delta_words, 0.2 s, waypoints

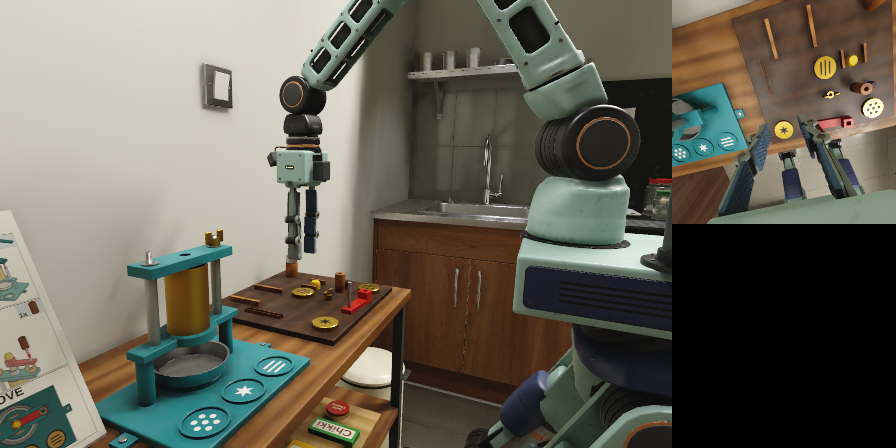R -63 175 777, -1 100 0, 43 0 90, 47. Base. Camera 339, 0 17 99, 100 -1 0

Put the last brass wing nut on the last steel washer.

R right 19 down 28 away 41 tipaway 0 B500500500
